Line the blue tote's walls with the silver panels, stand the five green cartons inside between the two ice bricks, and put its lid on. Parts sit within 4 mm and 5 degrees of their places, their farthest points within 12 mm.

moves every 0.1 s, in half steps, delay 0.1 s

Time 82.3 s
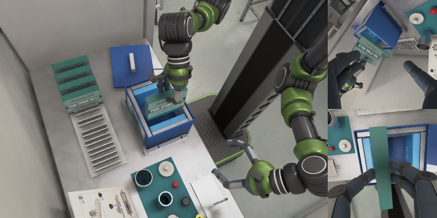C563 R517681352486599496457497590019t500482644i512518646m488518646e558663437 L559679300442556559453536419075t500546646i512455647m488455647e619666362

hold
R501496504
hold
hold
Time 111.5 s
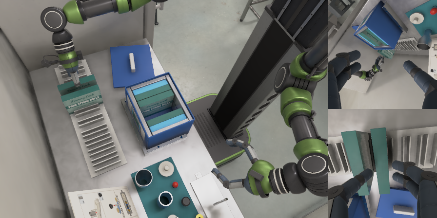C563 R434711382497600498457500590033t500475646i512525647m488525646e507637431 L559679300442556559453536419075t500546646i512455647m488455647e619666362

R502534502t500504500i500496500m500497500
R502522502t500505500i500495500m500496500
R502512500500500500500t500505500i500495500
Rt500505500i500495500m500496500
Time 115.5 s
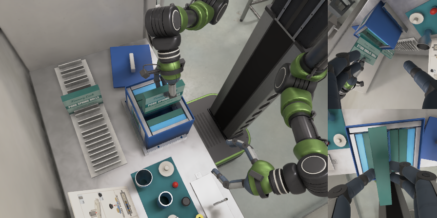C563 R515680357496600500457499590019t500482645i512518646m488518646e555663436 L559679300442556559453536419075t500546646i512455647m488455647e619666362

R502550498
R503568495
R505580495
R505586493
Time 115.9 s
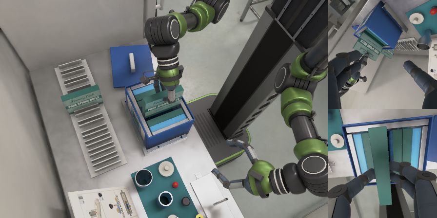C563 R515687356497600499457499590019t500482645i512518646m488518646e556663438 L559679300442556559453536419075t500546646i512455647m488455647e619666362

R505584493498500502500
R507580495
R506564497
R504546499
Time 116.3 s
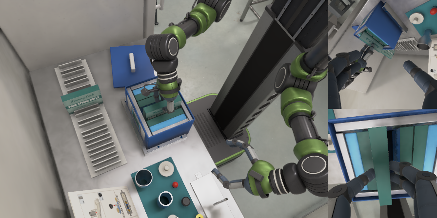C563 R516704354496600499457499590019t500482645i512518646m488518646e559664440 L559679300442556559453536419075t500546646i512455647m488455647e619666362

R502528500
R502516502
hold
R502502502t500509497i500491497m500493497
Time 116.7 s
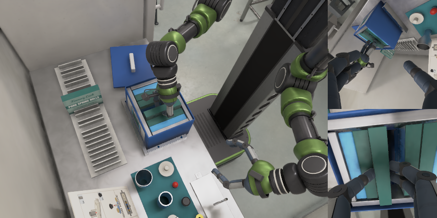C563 R516709354496600499457499590019t500482645i512518646m488518646e559664441 L559679300442556559453536419075t500546646i512455647m488455647e619666362

Rt500503499i500497499m500497499
Rt500499500i500501500m500501500
Rt500498500i500502500m500502500
Rt500498500i500502500m500502500
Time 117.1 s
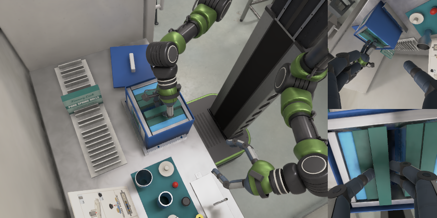C563 R516709354496600499457499590022t500480645i512519647m488519647e559664441 L559679300442556559453536419075t500546646i512455647m488455647e619666362

hold
Ri500502500m500502500
Rt500499500
Rt500499500
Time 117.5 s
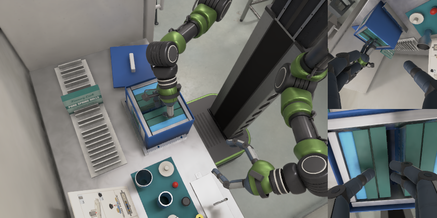C563 R516709354496600499457499590025t500478645i512521647m488521646e559664441 L559679300442556559453536419075t500546646i512455647m488455647e619666362

hold
hold
R499486504t500499500
R495470505
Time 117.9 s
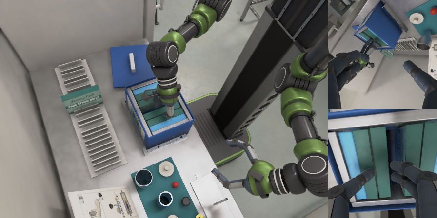C563 R516709354496600499457499590027t500478645i512522647m488522646e559664441 L559679300442556559453536419075t500546646i512455647m488455647e619666362

R481450507
R463440509t500497500i500503500m500503500
R432450517
R402470523
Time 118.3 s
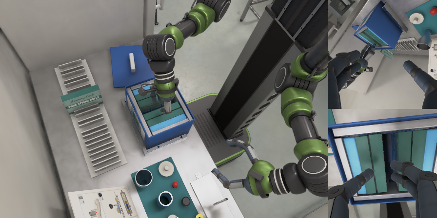C563 R512702355496600498457500590030t500476645i512523647m488523647e558664440 L559679300442556559453536419075t500546646i512455647m488455647e619666362

R379490529m500501500
R367498530500500498500
R361502533
R361504533
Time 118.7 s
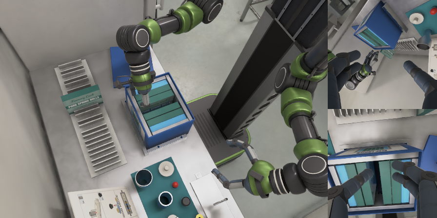C563 R492699359497600498457500590033t500474645i512524647m488525647e549662435 L559679300442556559453536419075t500546646i512455647m488455647e619666362

R361508533
R363512533
R363520533
R365524533
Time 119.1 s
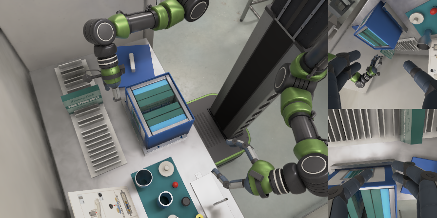C563 R468701364497600498457500590033t500474645i512524647m488525647e535656431 L559679300442556559453536419075t500546646i512455647m488455647e619666362

R369526530
R379524529
R402518523
R430512520
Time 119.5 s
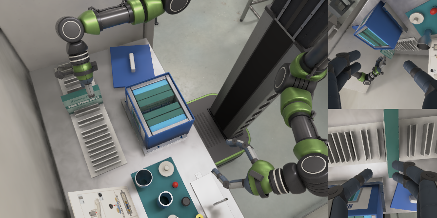C563 R446706369497600498457500590033t500474645i512524647m488525647e518645427 L559679300442556559453536419075t500546646i512455647m488455647e619666362

R461506511
hold
R498498502500500500500
hold
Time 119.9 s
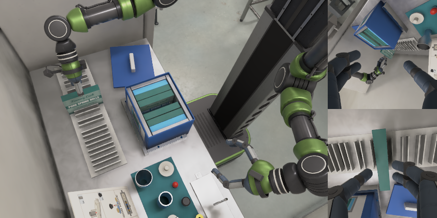C563 R439707370497600498457500590033t500474645i512524647m488525647e510638426 L559679300442556559453536419075t500546646i512455647m488455647e619666362

hold
hold
R502508502
R502520502
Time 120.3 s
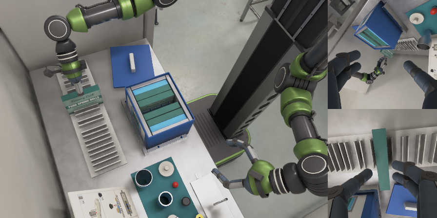C563 R439707370497600498457500590033t500474645i512524647m488525647e510638426 L559679300442556559453536419075t500546646i512455647m488455647e619666362

R502534502
R502542502
R502540502
R503534504t500504500i500496500m500496500
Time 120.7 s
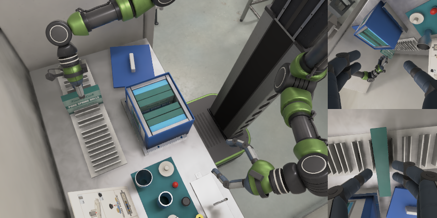C563 R439713370497600499457500590033t500474645i512524647m488525647e508637425 L559679300442556559453536419075t500546646i512455647m488455647e619666362

R503522504i500495500m500495500
R502512502t500504500i500495500
Rt500504500i500495500m500495500
Rt500504500i500495500m500495500
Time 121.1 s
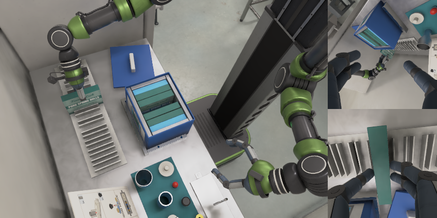C563 R439717370497600499457500590025t500478645i512520647m488520647e507635425 L559679300442556559453536419075t500546646i512455647m488455647e619666362

R502498502t500499500i500499500m500498500
Rt500504499i500496499m500497499
Rt500510496i500493497m500493497
Rt500515494i500490496m500490496
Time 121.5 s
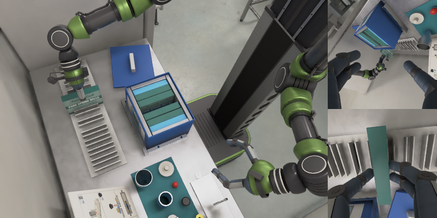C563 R439717370497600499457500590023t500478645i512518647m488518647e507634424 L559679300442556559453536419075t500546646i512455647m488455647e619666362

hold
R502492502i500490497m500490497
R503478504t500512496
R505460503
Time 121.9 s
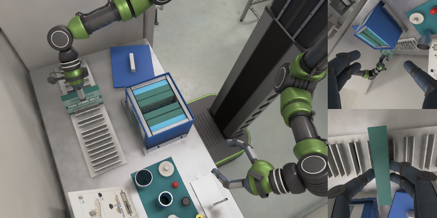C563 R439717370497600499457500590020t500481644i512518646m488518646e507634424 L559679300442556559453536419075t500546646i512455647m488455647e619666362

R508432501i500489496
R516404500
R534386497
R552378495
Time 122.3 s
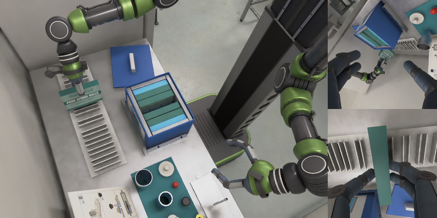C563 R440706370497600498457500590020t500481644i512518646m488518646e510639426 L559679300442556559453536419075t500546646i512455647m488455647e619666362

R568380493502500500500
R580384491
R595402489502500502500
R613426487502500502500
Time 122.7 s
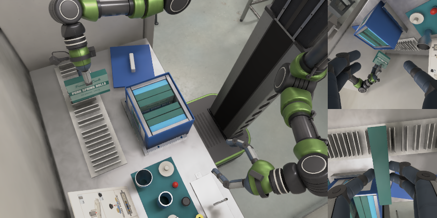C563 R451686369496600499457499590019t500481644i512517646m488518646e519646428 L559679300442556559453536419075t500546646i512455647m488455647e619666362

R627458485504500501500
R637480483
R639494481504500499500
R641500483
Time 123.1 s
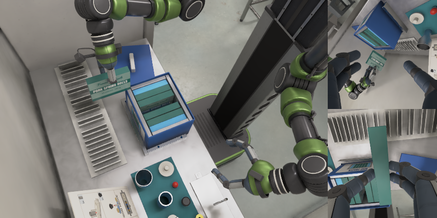C563 R472679366495600501457497590019t500481644i512517646m488518646e531653429 L559679300442556559453536419075t500546646i512455647m488455647e619666362

R639502483502500500500
R639502483502500500500
R633502484502500500500
R625502485502500500500
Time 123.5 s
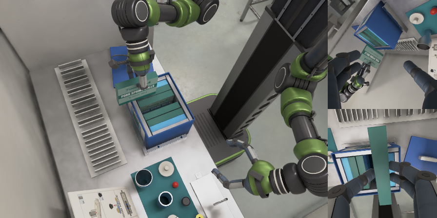C563 R495679363495600502458495590019t500481644i512517646m488518646e545660432 L559679300442556559453536419075t500546646i512455647m488455647e619666362

R602502490502500500500
R574500494
R542498496
hold
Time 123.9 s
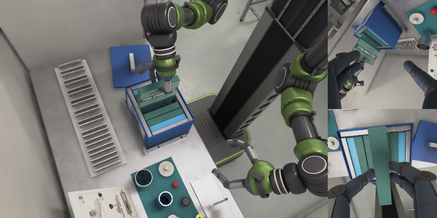C563 R512680361494600504458494590019t500481644i512517646m488518646e554663436 L559679300442556559453536419075t500546646i512455647m488455647e619666362

hold
hold
hold
hold
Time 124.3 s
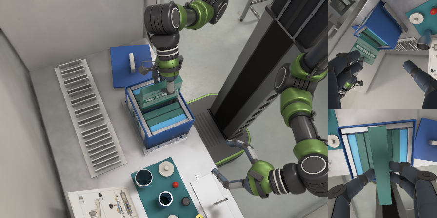C563 R513680360495600504458494590019t500481644i512517646m488518646e555663436 L559679300442556559453536419075t500546646i512455647m488455647e619666362

R504504497505500503500
R507512493509500507500
R508520487513500508500
R510522485515500508500t500511497m500489496
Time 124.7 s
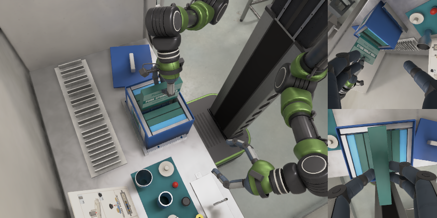C563 R513681359492599507458491590019t500481644i512517646m488518646e555663435 L559679300442556559453536419075t500546646i512455647m488455647e619666362

R510522483517500508500
R512522484515500508500
R510518485
R509514489
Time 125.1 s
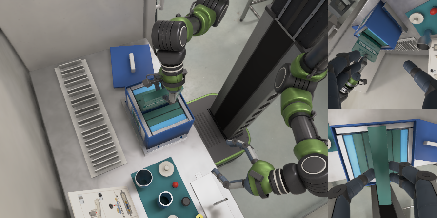C563 R515686356488598516458480589019t500481645i512517646m488517646e555662432 L559679300442556559453536419075t500546646i512455647m488455647e619666362

R502514500494500499500
R498516512487500496500
R493520521481500493500
R491526523481500491500
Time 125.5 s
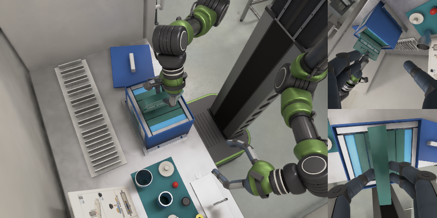C563 R515688356489599513458483589019t500481645i512517646m488517646e555662433 L559679300442556559453536419075t500546646i512455647m488455647e619666362

R491544525481500491500
R491558523481500491500
R495568519485500494500
R498570512
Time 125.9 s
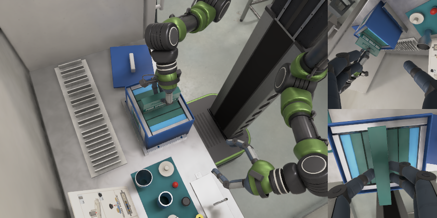C563 R513696359495600502458496591019t500481645i512517646m488517646e558664440 L559679300442556559453536419075t500546646i512455647m488455647e619666362

R501564508496500499500
R503554504
R501536504
R501520504
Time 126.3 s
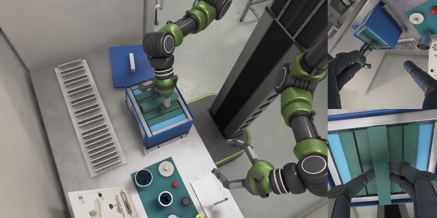C563 R513707360496600499458499591019t500481645i512517646m488517646e560665444 L559679300442556559453536419075t500546646i512455647m488455647e619666362

hold
R502502502t500509497i500493497m500492497
Rt500503499i500497499m500497499
Rt500499500i500501500m500501500
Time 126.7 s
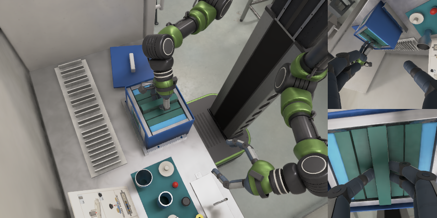C563 R513709360496600499458499591020t500481645i512517646m488517646e561665445 L559679300442556559453536419075t500546646i512455647m488455647e619666362

Rt500498500i500502500m500502500
Rt500498500i500502500m500502500
hold
Ri500502500m500502500
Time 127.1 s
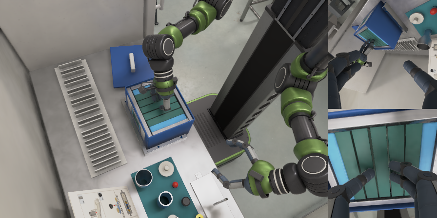C563 R513709360496600499458499591024t500478645i512519646m488519646e561665445 L559679300442556559453536419075t500546646i512455647m488455647e619666362

hold
Ri500502500m500502500
Rt500499500
hold
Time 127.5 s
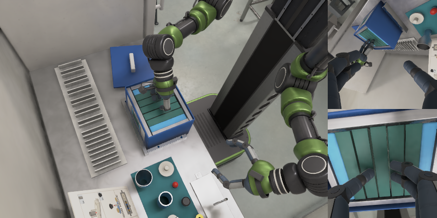C563 R513709360496600499458499591026t500478645i512521646m488521646e561665445 L559679300442556559453536419075t500546646i512455647m488455647e619666362

hold
R501488504
R499474506
R496454515500502500500
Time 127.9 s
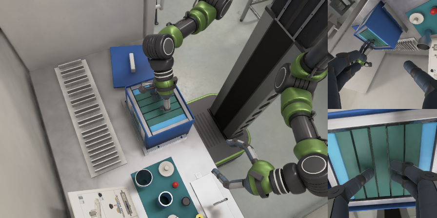C563 R513708360496600499458499591028t500477645i512522646m488522646e561665445 L559679300442556559453536419075t500546646i512455647m488455647e619666362

R490444530500504500500t500495500i500505500m500505500
R477452554500506500500t500487500i500513500m500513500
R466468577500508500500t500479500i500521500m500521500
R457486599500510500500t500474500i500526500m500526500
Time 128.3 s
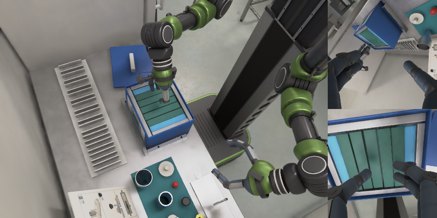C563 R511700366496600499460499592042t500470645i512529647m488529647e561665446 L559679300442556559453536419075t500546646i512455647m488455647e619666362

R453496611500514500500t500476500i500525500m500524500
R450500620500514500500
R448502620500514500500
R448502620500514500500i500503500
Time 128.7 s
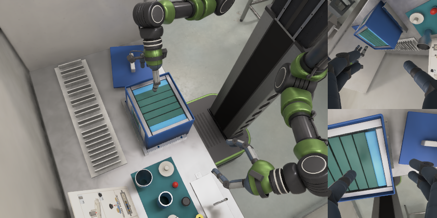C563 R502699384496600499467500594094t500444645i512555647m488554647e564666452 L559679300442556559453536419075t500546646i512455647m488455647e619666362

R447508618502514500500
R451526614502514500500m500501500
R454548607502512500500
R459570596502512500500
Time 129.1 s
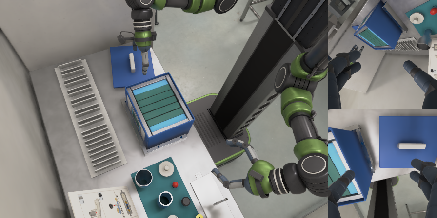C563 R493702404496600499474500597097t500442645i512557647m488556647e567666455 L559679300442556559453536419075t500546646i512455647m488455647e619666362

R464584588500510500500
R466590579500510500500
R471584571500508500500
R477568556502506502500
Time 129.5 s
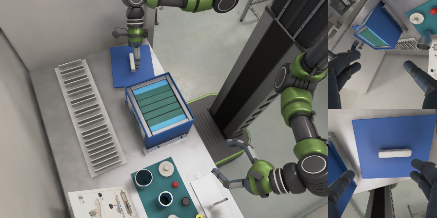C563 R487716418497600499480501598097t500442645i512557647m488556647e569666456 L559679300442556559453536419075t500546646i512455647m488455647e619666362

R483548541502504502500
R491526523
hold
hold
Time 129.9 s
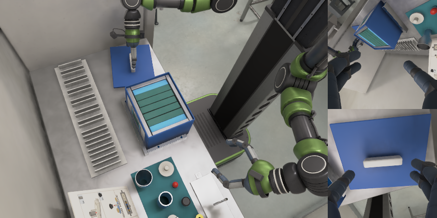C563 R484724425497600499483500598097t500442645i512557647m488556647e568666456 L559679300442556559453536419075t500546646i512455647m488455647e619666362

hold
hold
hold
R502500500
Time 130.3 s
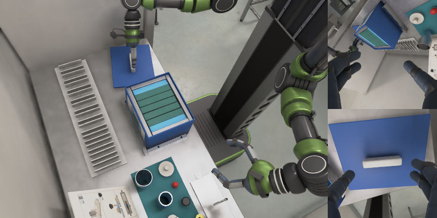C563 R484724425496600500483500598097t500442645i512557647m488556647e568666456 L559679300442556559453536419075t500546646i512455647m488455647e619666362

hold
hold
R502512500
R500528498
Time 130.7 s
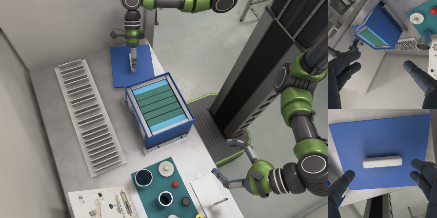C563 R484724425496600500483500598097t500442645i512557647m488556647e568666456 L559679300442556559453536419075t500546646i512455647m488455647e619666362

R500548498
R498560498
R500558500
R500548502t500505500i500496500m500496500
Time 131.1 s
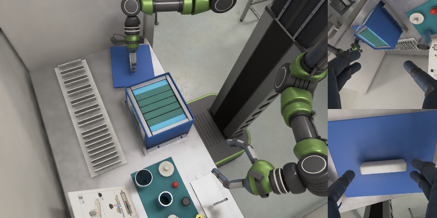C563 R483732424497600500483500598097t500442645i512557647m488556647e567666456 L559679300442556559453536419075t500546646i512455647m488455647e619666362

R502530502
R502516502t500505500i500496500m500495500
Rt500505500i500496500m500495500
Rt500505500i500495500m500501500
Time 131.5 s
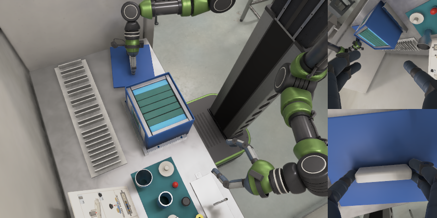C563 R483737424496600500483500598089t500447645i512553647m488553647e566666456 L559679300442556559453536419075t500546646i512455647m488455647e619666362

Rt500506500m500501500
Rt500504500i500498500m500497500
Rt500510500i500493500m500491500
R502500502t500515499i500488500m500486500
